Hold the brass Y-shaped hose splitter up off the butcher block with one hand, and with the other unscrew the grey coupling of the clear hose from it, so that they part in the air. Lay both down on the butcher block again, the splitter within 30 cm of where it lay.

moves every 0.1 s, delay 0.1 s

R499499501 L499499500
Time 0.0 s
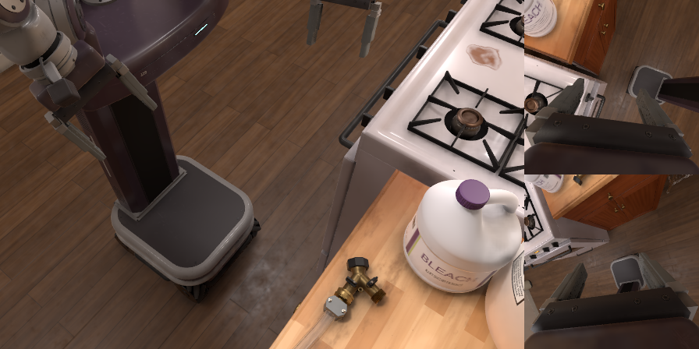C556 R450636355543590496431530434094e410544412 L536650418488590458410509544094e498551466

L500500499500504498500
L500501497501509494496
R500500500 L500503492502520488500
L501504487504532481496
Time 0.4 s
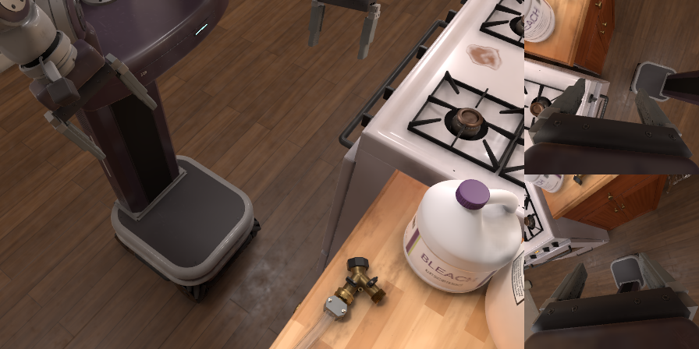C556 R450636355543590496431530434094e410544412 L536651417490591460416513552090e498551466

L502506483505541477500
L502507480505546475495
L502507479506549474500
L502506478506549474496
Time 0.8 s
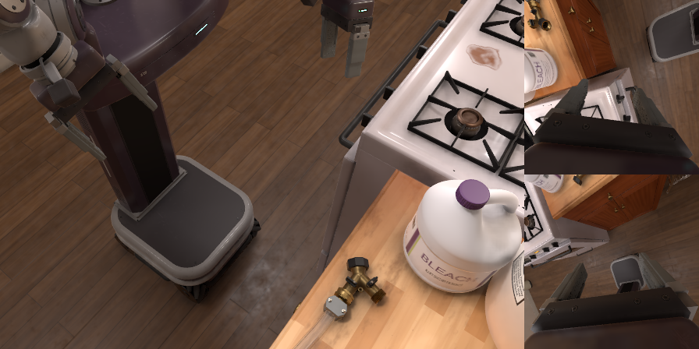C556 R450636355543590496431530434094e410544412 L537654408502596472481528594081e496553458

L503506477506549475500
L503506477506550475496
L502506476506550476500
L502506476507550476495
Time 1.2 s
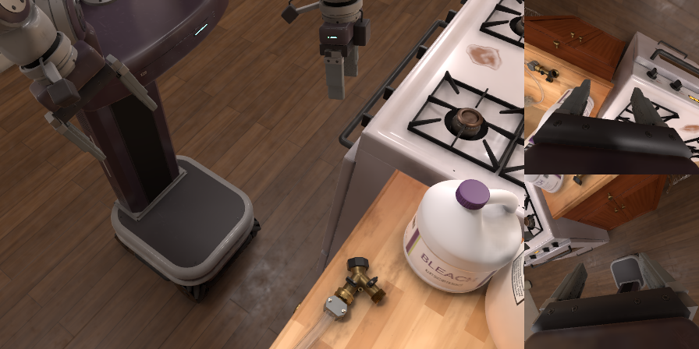C556 R450636355543590496431530434094e410544412 L538657399516595474551515585073e495555453

L502506475507550476500
L502506475508550476496
L502506474508550475500
L501506473507550475496
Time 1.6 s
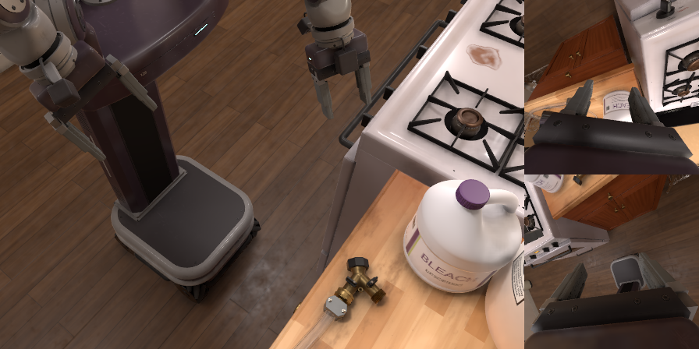C556 R450636355543590496431530434094e410544412 L539660388528591468595480526064e494558447

L501507473507549475500
L501507473507549474500
L501506472507549474500
L501506472507549473500
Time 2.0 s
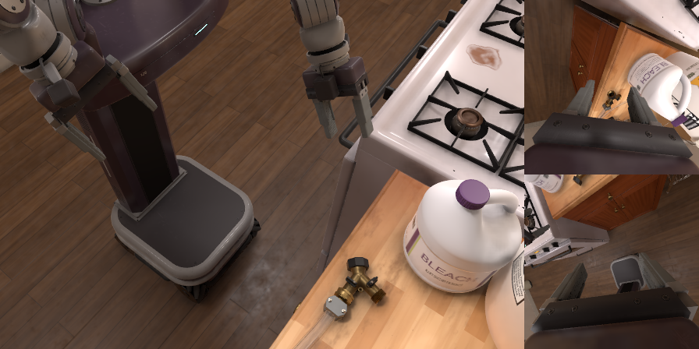C556 R450636355543590496431530434094e410544412 L540663375532584455572448455060e495563441

L501508473506548472500
L501509473504548472500
L501509473503547471500
Re500499500 L502510473503547469500e508530496
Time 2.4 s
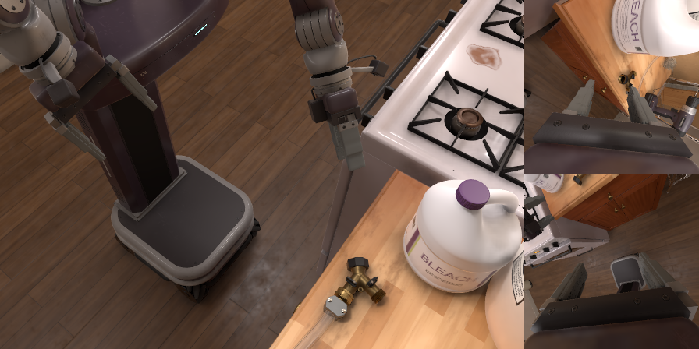C556 R450636355543590496431530434094e410544412 L540667362527576441499438421060e498572437

L502510474501546468500
L502511475500546468500
L503512475499545467500
L503513476497544466500
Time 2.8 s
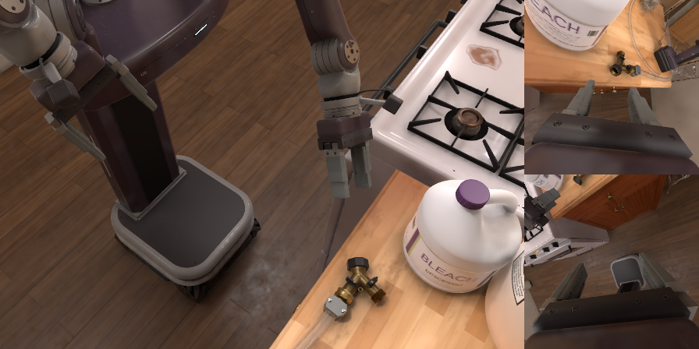C556 R450636355543590496431530434094e410543412 L540673350514568428425460448060e502585434

L503515475495538470500
L505517474494528476500
L506516476494517484500
L505512482495507492500
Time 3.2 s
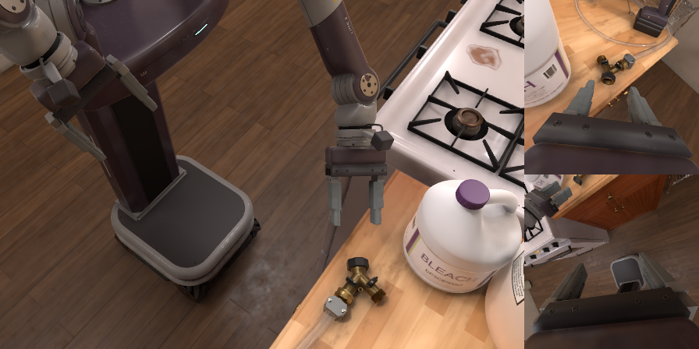C556 R450636355543590496431530434094e410543412 L542681337501560420400498498060e509604428

L504506490
hold
hold
hold
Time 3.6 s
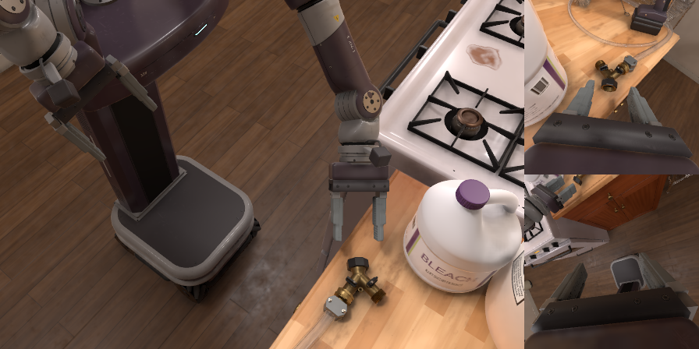C556 R450636355543590496431530434094e410543412 L542683334501558418400500499060e509608427

hold
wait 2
L500498502
hold
hold
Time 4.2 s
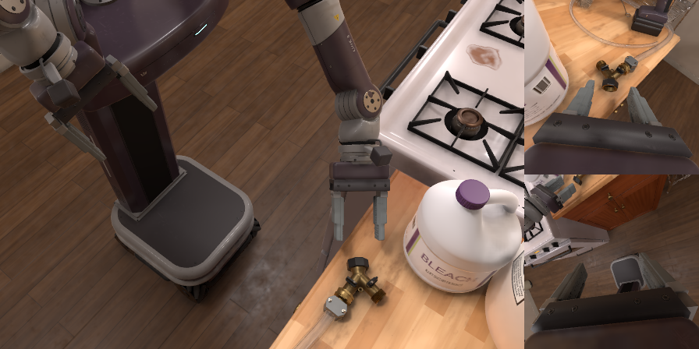C556 R450636355543590497431530434094e410543412 L543682334501558418400500498060e509608427

hold
L500502499
L500505496
L500510491
L500515487
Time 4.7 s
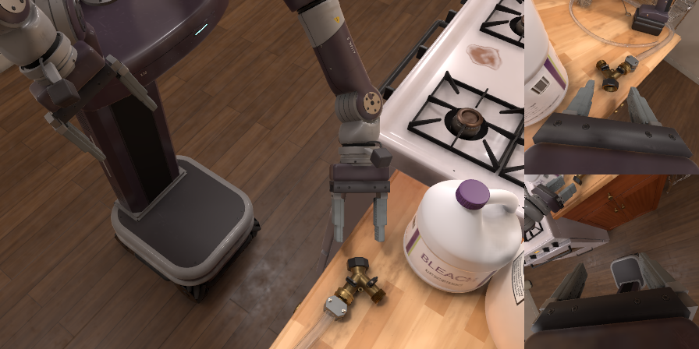C556 R450636355543590496431530434094e410543412 L543684333501558418400500498060e509610426

L501516485
L500515485
L500511488
L500508492
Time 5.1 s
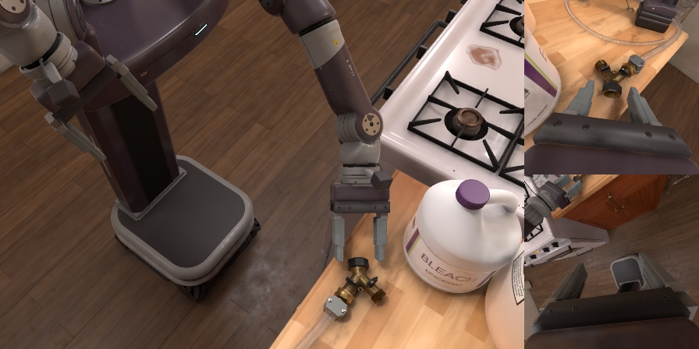C556 R450636355543590496431530434094e410543412 L543691326501558419400500499060e510620421

L500504496
L499503498
hold
hold
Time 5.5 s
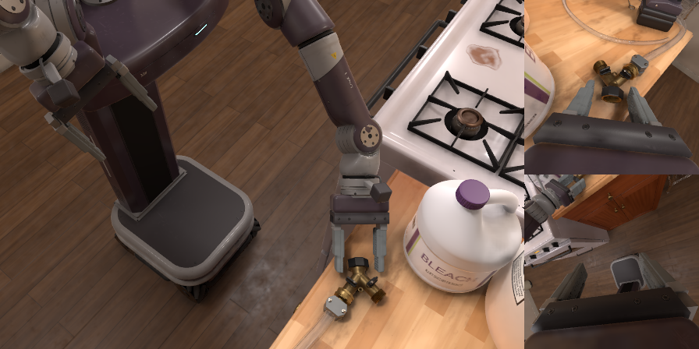C556 R450636355543590496431530434094e410543412 L543693324501558418400500498060e510623420

hold
L500498501500500500460
L500499501500500500460
L500499501499500500460
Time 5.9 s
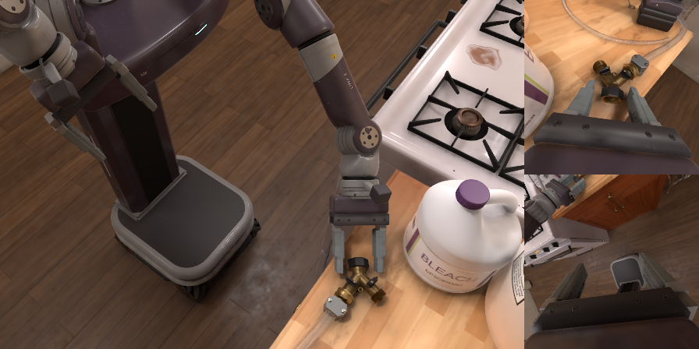C556 R450636355543590497431530434094e410543412 L543694324501558418400500498043e510623420

L500499501500500500465
L500499501500500500500
hold
hold
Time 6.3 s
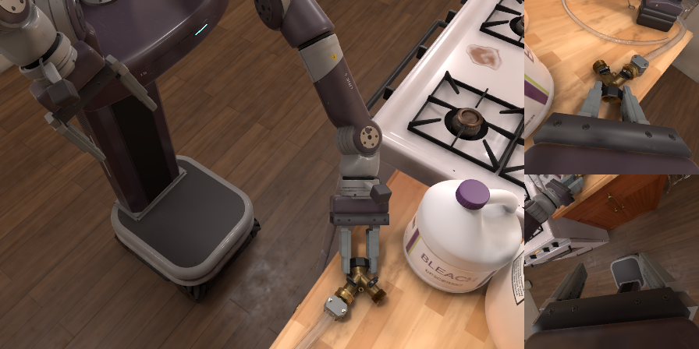C556 R450636355543590496431530434094e410543412 L543694324501557418400500498035e510623420

R500500500497495502500 L499497502
R502501498492488505496 L499495502
R504503494486478509500 L498488503
R506504491480468513495 L496481504499499502500
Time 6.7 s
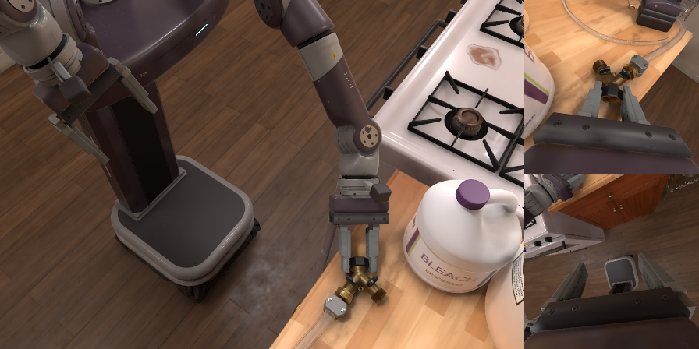C556 R451637354539592494439521424090e410543412 L543693324501558418400500498035e510622420

R508504488476461515500 L492472505497496509500
R509504486474457515496 L487467507495493516500
R511504485473456515500 L483465510495492520500
R513504484473455515495 L479467512495491521500
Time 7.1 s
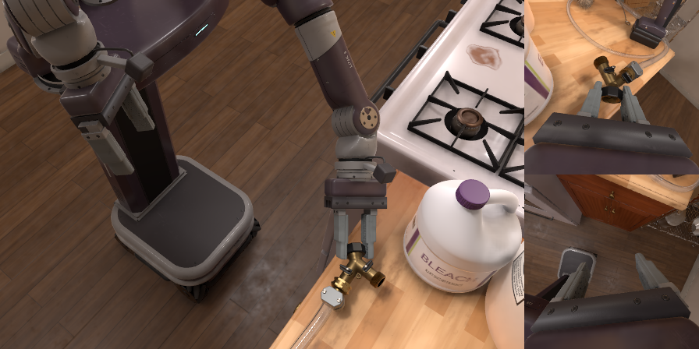C556 R455639348525595480493481402082e410543408 L539682326499554416402484491035e508613422

R514504483474455515500 L475470513495492521500
R515504482474454514495 L472473513495492522500
R517504482475454513500 L471475513495492522500
R518504483476453513494 L471476514495493522500
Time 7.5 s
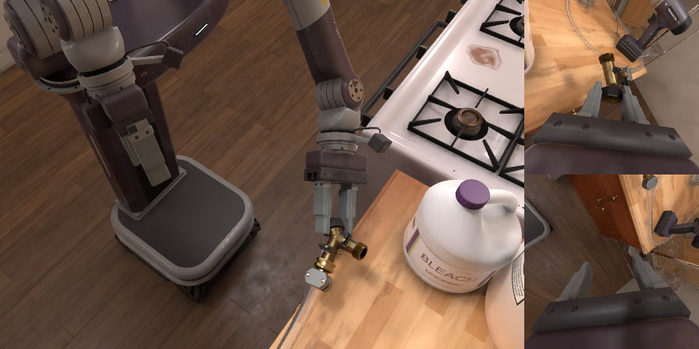C556 R462641340526588461559454434072e413544404 L528670332494547412414453481035e504600427

R520504482476453513500 L472478514496494521500
R521504481476453511495 L475480512496495519500
R522505481477452509500 L481485508497497514500
R522506482478450508500e512508470 L488490505498498509500
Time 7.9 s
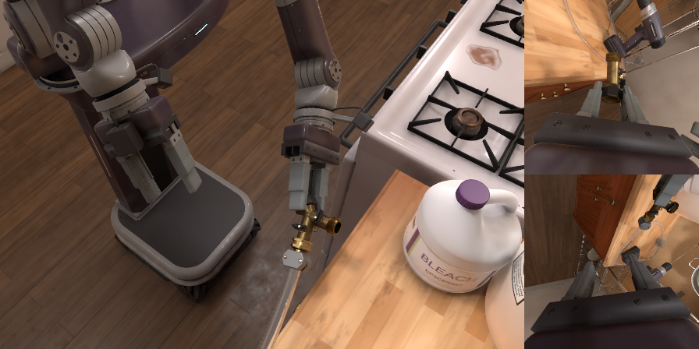C556 R471644332542579455590456506061e419544396 L517662337490540409432430476035e498591432

R522506483478450507500
R522506485479450505500 L498497502499500502500
R522505486479450502500
R521506487479450501500
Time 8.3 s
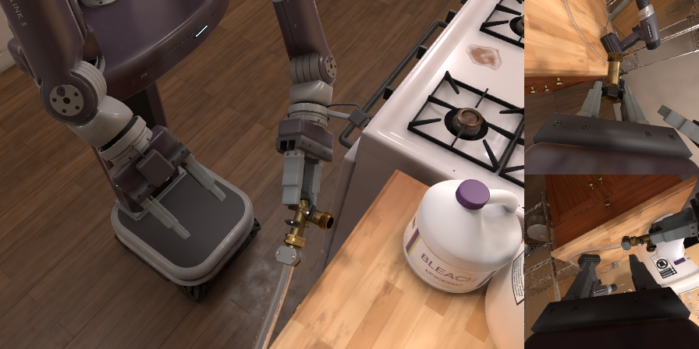C556 R483647325567571476552480583061e426551377 L515661338489539409437426476035e497590433

R520506488478450500500
R519506490478450499500
R517506491478451498500
R516506492478451498500 L500497502498500499500
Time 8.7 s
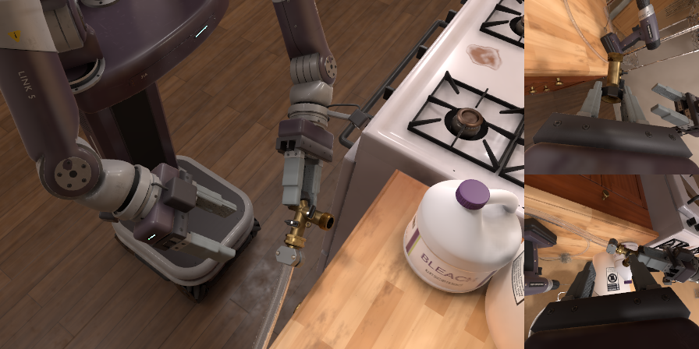C556 R492650320574566508480510597061e430561360 L515661337489539409437426476035e497590433

R515506493478451499500
R516507494478453500500 L500498502499500500500
R518508493480460501500
R520508492484469500500
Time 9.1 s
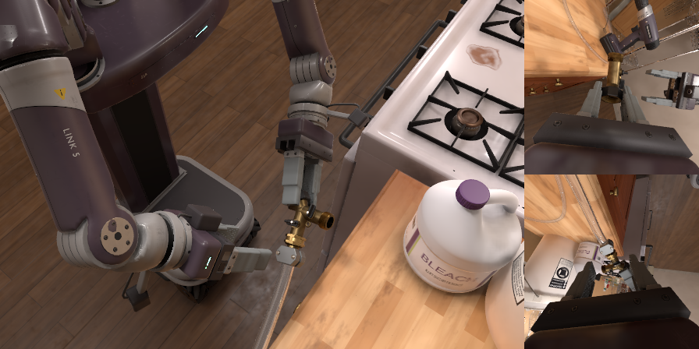C556 R497653317562571533428534561061e436570351 L515661337489539408437426477035e497590434

R519507493490482499500
R516505496495494499500
R509501499497500499500
L499498502
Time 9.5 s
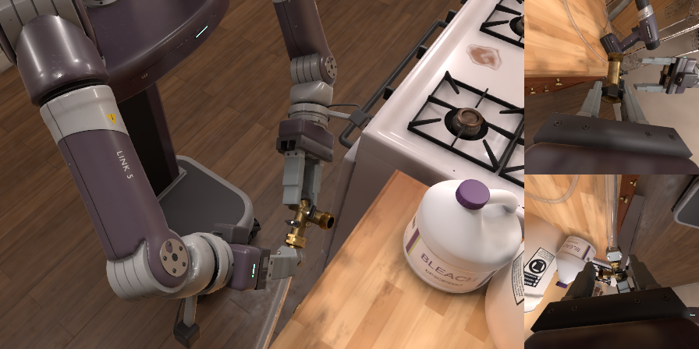C556 R505657314554576538417540538061e444579347 L516661337489539408437426477035e497590434

hold
hold
hold
hold
hold
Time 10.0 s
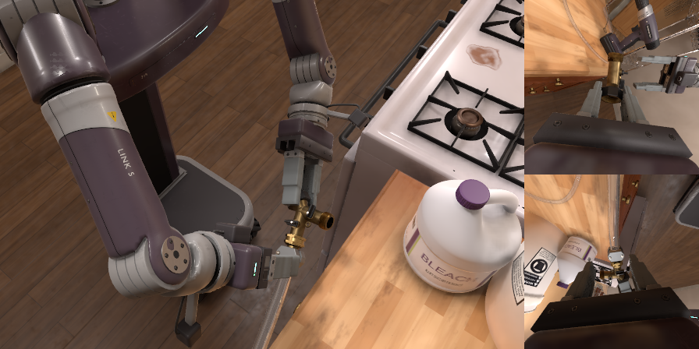C556 R505657314554576536417541538061e444579347 L515661338489539408437426477035e497590433

R499497503 L499497502
hold
hold
hold
R501502503501500499500
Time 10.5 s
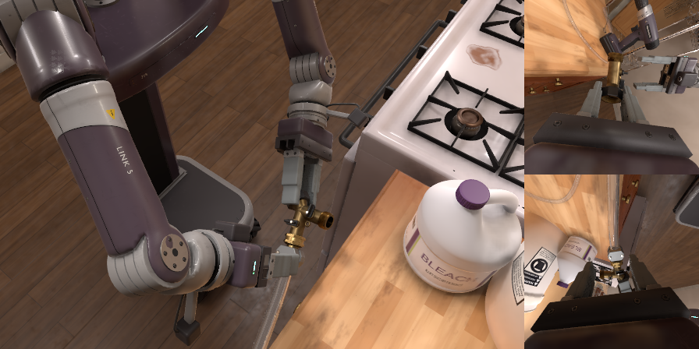C556 R505656314554576536417541538061e444579347 L515661338489539408437426477035e497589434

R503506505501501499500
R505512509501502498500
R507517512501503497500
R509518512502503497500
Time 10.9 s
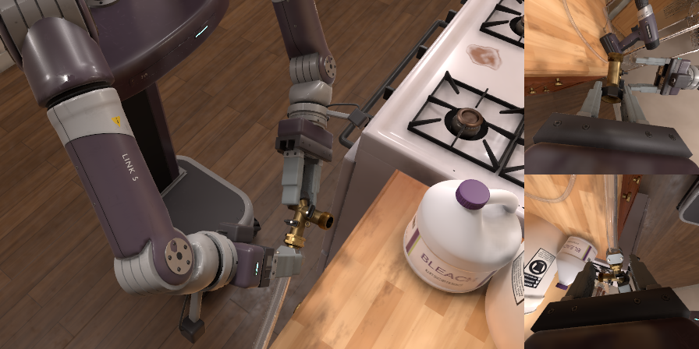C556 R507662317558573536420543541061e445580347 L515661338489539408437426477035e497589434

R510516510501502498500
R509513509
R508509507500500499500
R505505505
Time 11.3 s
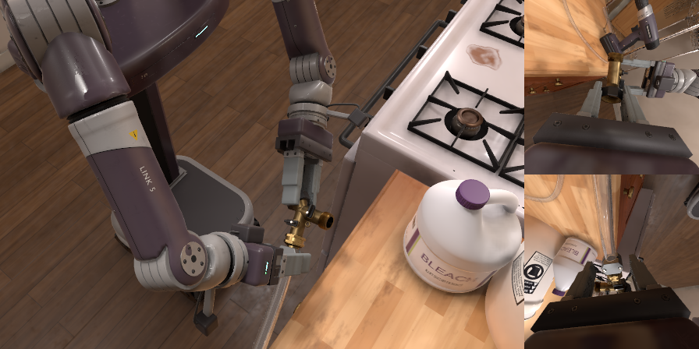C556 R511667320559572536421544543061e447582347 L515661338489539408437426477035e497589434

R503502503
hold
R500499502
R500499502500500500460
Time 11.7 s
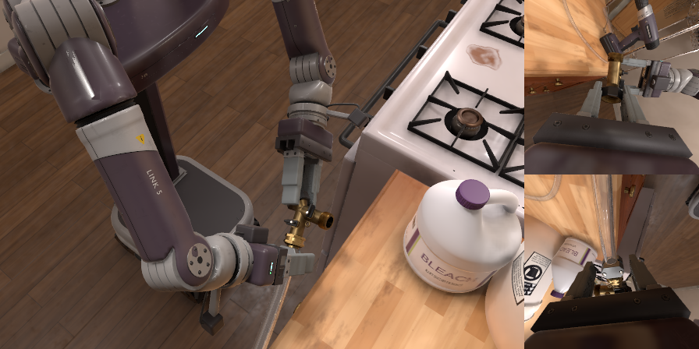C556 R512669321560571536421544543061e448584346 L515661338489539408437426477035e497589434

R500499502500500500460
R499499502500500500460
R499498502500500500463
hold
hold
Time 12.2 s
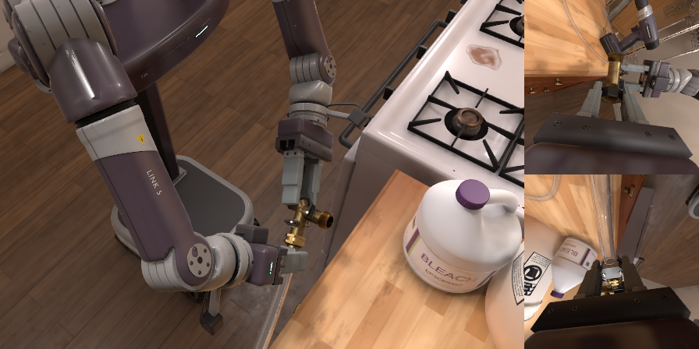C556 R512669321560571537421544543037e448584346 L515661338489538408437426477035e497589434

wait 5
R500498502499501498500
R500498502498502496500
R500498502497503493500
R500497501496504489500 L500499501500499501500
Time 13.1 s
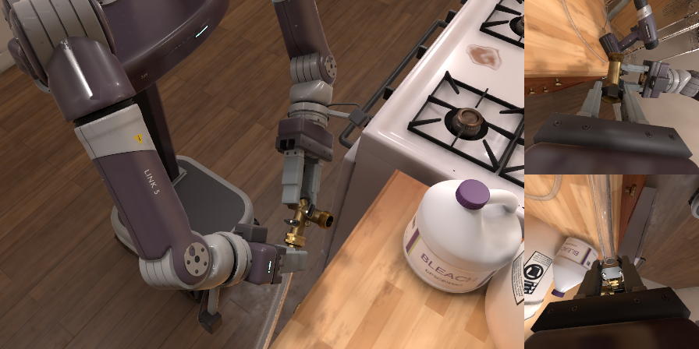C556 R512669321562570535423546544037e448583347 L515660338488538408436426478035e497590434

R500497501495505486500 L500499501502497506500
R499497501495505485500 L500499501505494512500
R499498502495505485500 L499498501508489522500
R499497502495505485500 L499497500510484532500
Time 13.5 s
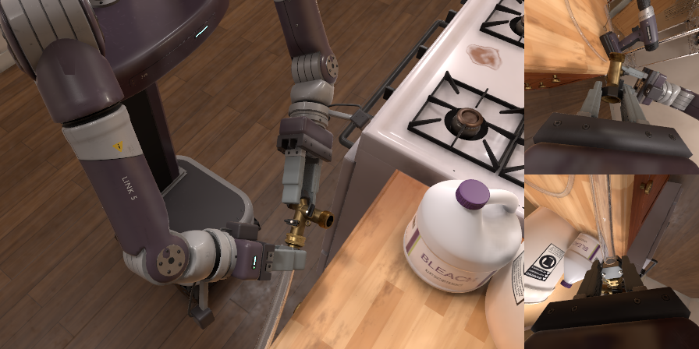C556 R513669321576559526436561547037e445582346 L515660338487539409444422474036e497589433

R499497502495505485500 L499496500512482539500
R500497502496505486500 L500495500513481543500
R500497502496505487500 L501495499513480544500
R500497502496504488500 L501495499513480544500
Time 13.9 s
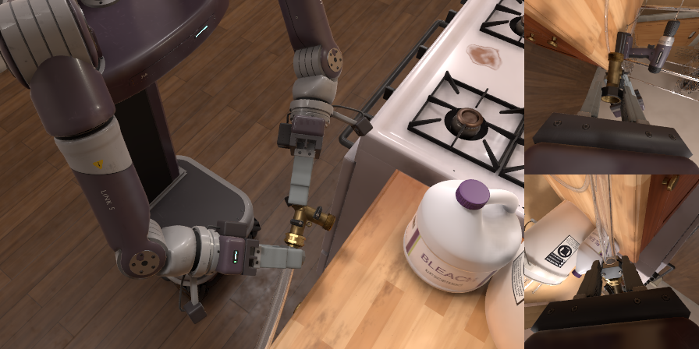C556 R513668320589543515456576547037e443584345 L515659337485548414501413451035e498583431

R500497502497503490500 L502496499513480544500
R499498502498502494500 L502497499513480544500
L503497499514480544500
L503497500514481544500
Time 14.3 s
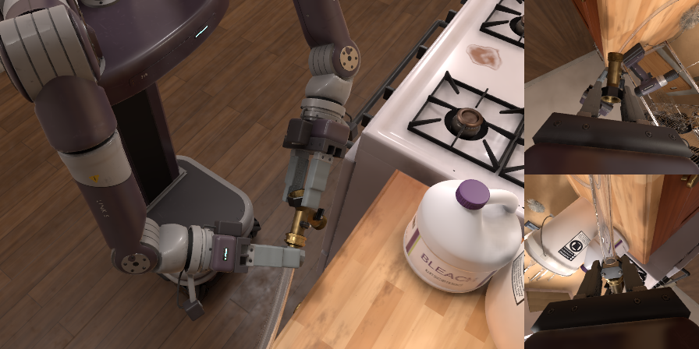C556 R513668320595531507470583546037e443588344 L515658337475552418565446447035e502582428

R500497502499499499500 L504498500514481543500
L504499500514481543500
L503500500515481544500
L503501501515481544500
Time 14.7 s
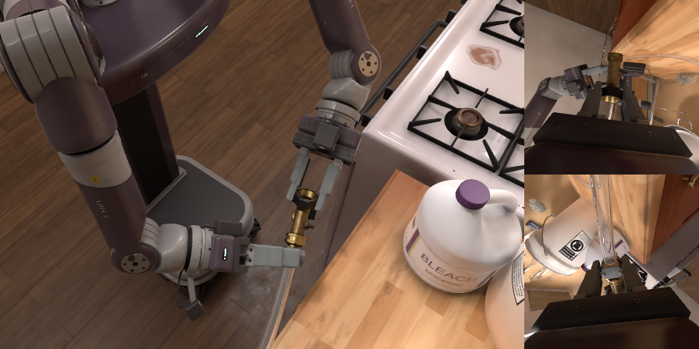C556 R513668320595530507470584546037e443588344 L517657336465548420593510465035e507585427

L502501501514481544500
L502502502514481544500
L501502502514481544500
L501502502515482544500
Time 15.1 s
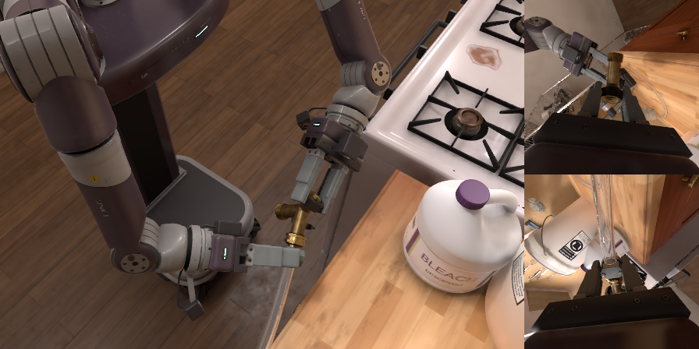C556 R513668320595531507470584545037e443587344 L519658336459539417570571498035e511589426

L500502502514482545500
L499502503514482544500
L499502503513483541500
L498502503511485537500
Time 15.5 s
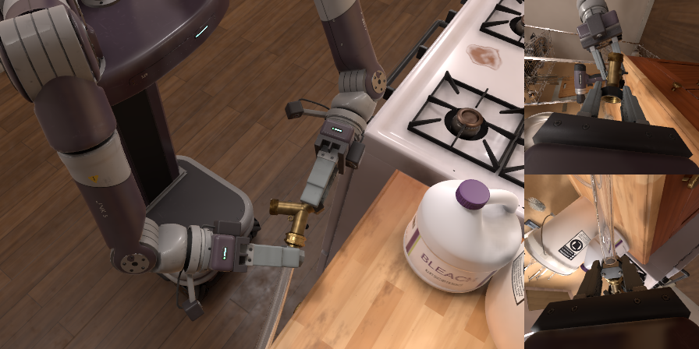C556 R513668320595531507469584545037e443587344 L519659336461529413508596528035e513592425

L498501502508489528500
L498500502505493517500
L499499502502497508500
L499499501
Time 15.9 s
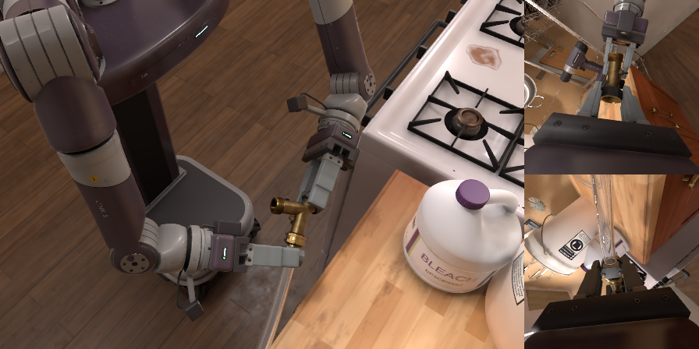C556 R513668320595530507470584545037e443587344 L519660337466525409464585537035e513592425

L499499501
hold
L498499501500501500527
hold
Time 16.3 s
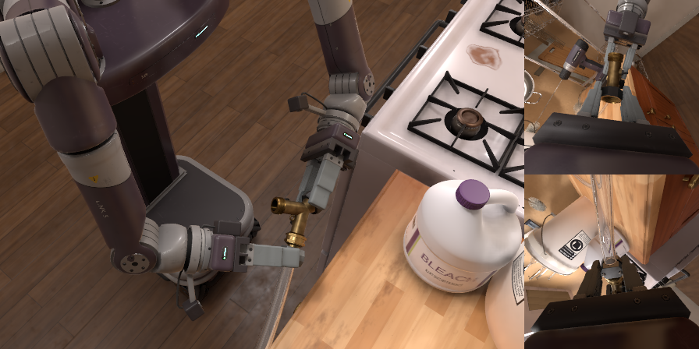C556 R513668320595530507470584545037e443588344 L519660337466524409461584537035e513593425

L499499501
L500499502500500500500
hold
hold
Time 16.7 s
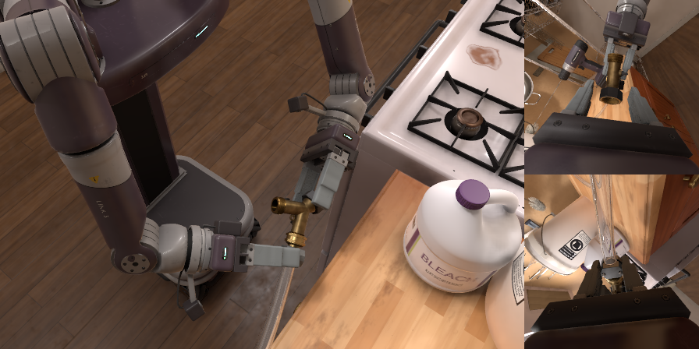C556 R513668320595530507470584545037e443588344 L519660337465525410461584538062e513593425

hold
L500498504499501498500
L501498506497502494500
R499498502501500501500 L503497509493505481500
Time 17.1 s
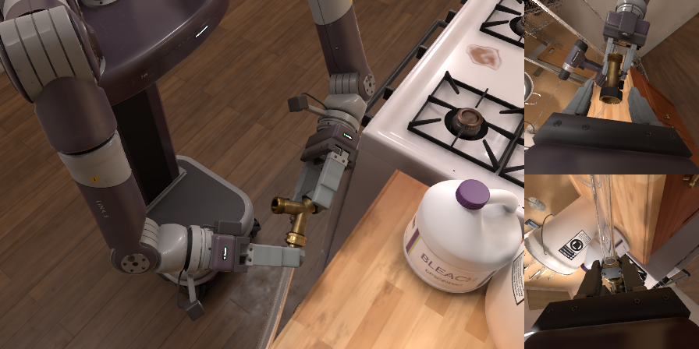C556 R513668320595530507470584545037e443588344 L519660337465525410462585538062e513592425

R499498502501499502500 L504496511488508468500
R499498502502498505500 L502497509485511459500
R500499501503497507500 L500499505484512454500
R500499501503496509500 L500499502483513452500
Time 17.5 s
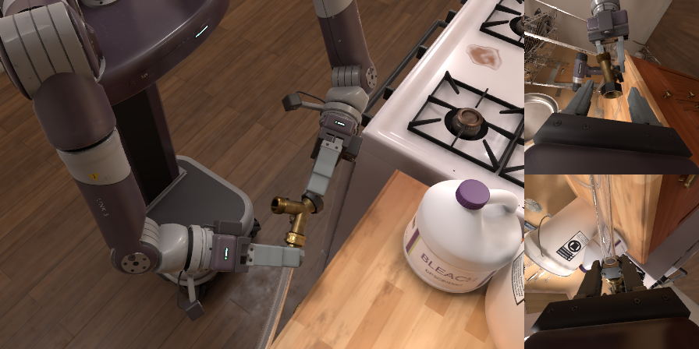C556 R513668320593534509465582546037e443586344 L520660340466526410505597526062e513591427

R499499502503495510500 L499499501483513452500
R499498502503495511500 L499499501483514452500
R499498502504496511500 L499499502484514452500
R500498501504496511500 L499499502484514453500
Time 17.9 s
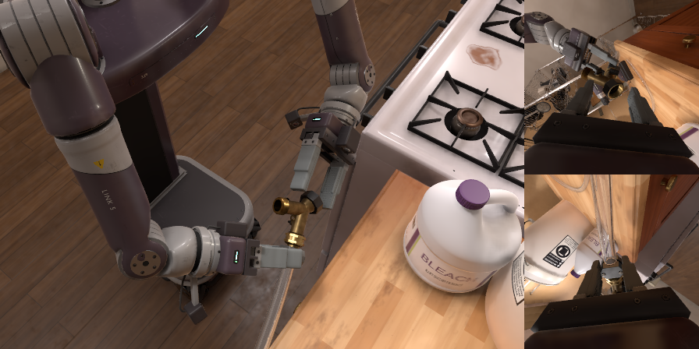C556 R512669321586548518450573546037e443583346 L520660340467528410571571496062e512590428

R500498501504496511500 L499499502484514453500
R500498502503496510500 L499499502484514452500
R499498502503495510500 L499499502484515452500
R499498502504495510500 L499499502484515453500
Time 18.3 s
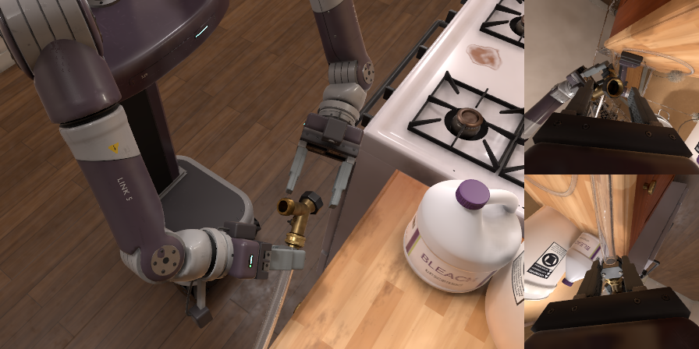C556 R512669321574562527434559546037e446582347 L520660341468530410594495465062e511590429

R500498502504496511500 L499499502484515453500
R500498502503496510500 L499499502485516452500
R499498501503496509500 L499499502485516452500
R499498502503497507500 L499499502485516453500
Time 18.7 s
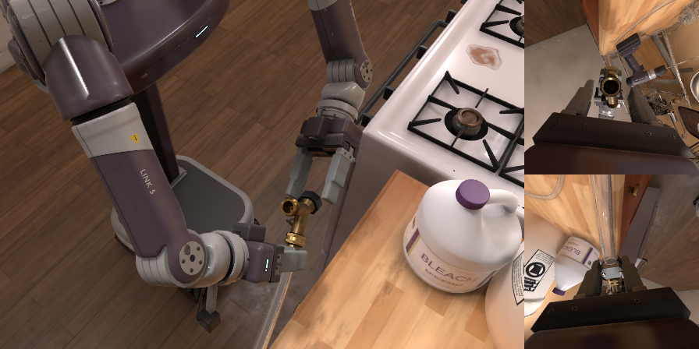C556 R512669321560571535422545543037e448584347 L520660341469532411555429455062e509590430

R500498502502499504500 L499499502485516453500
L499499502485516453500
L499499502485517453500
L499498502485517453500
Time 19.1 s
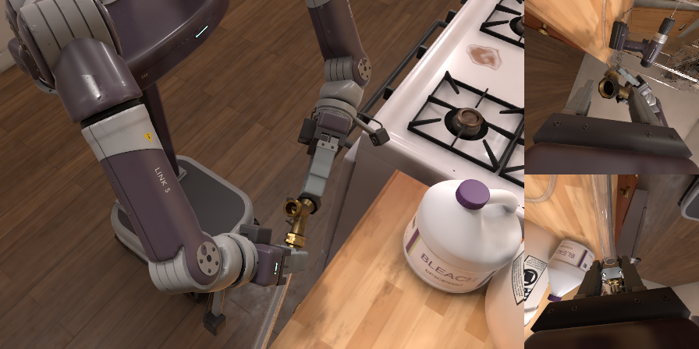C556 R512669321555574538418539542037e449585346 L520660341470534411494406466062e508590430

L499499502485518453500
L499499502486518453500
L499500502486518453500
L499499502485518453500
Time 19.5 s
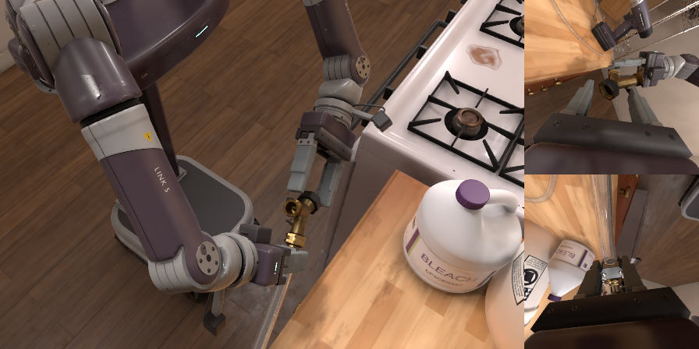C556 R512669321556574538418539542037e449584347 L519660341471536411428431496062e507590432

L499499502486518454500
L499499502487517456500
L499499502488516460500
L500499502491512471500
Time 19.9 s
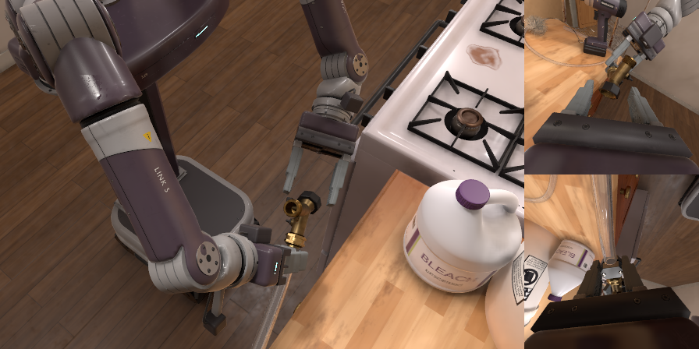C556 R512669321556574538419539542037e449584346 L519660341473537411404494527062e505591434

L500499502495508482500
L500499501498504491500
hold
hold
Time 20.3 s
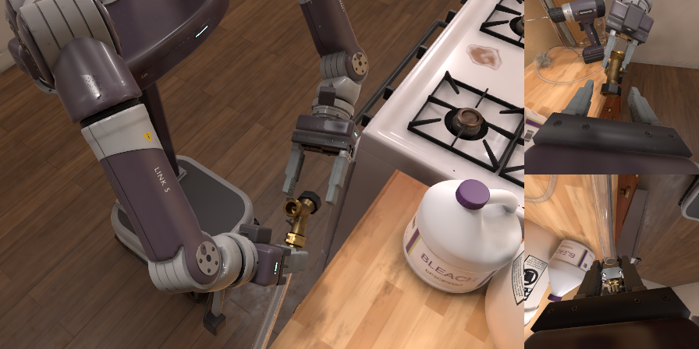C556 R512669321556574538419539542037e449584347 L519660341473538412412526539062e504592434

hold
hold
L499500500498500500500
L498501497497500500500
L497502493497500500500
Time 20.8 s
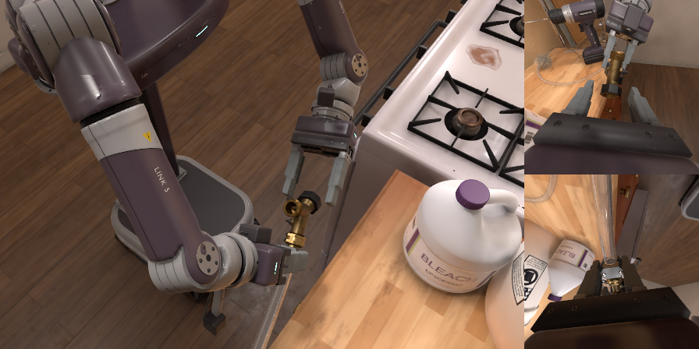C556 R512669321556574538419539542037e449584347 L519661340473537411412527538062e504593434

L497503491497499500500
L498503493
L498501496499500500500
hold
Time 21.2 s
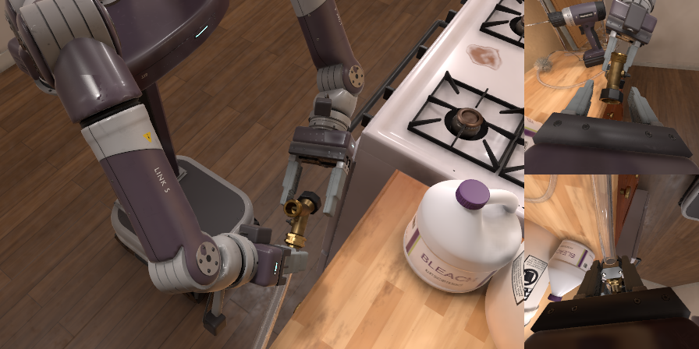C556 R512669321556574538419539542037e449584347 L518662336473534410412528537062e504596432

hold
L500498502499500500460
L500499502499500500460
L500499501500500500460
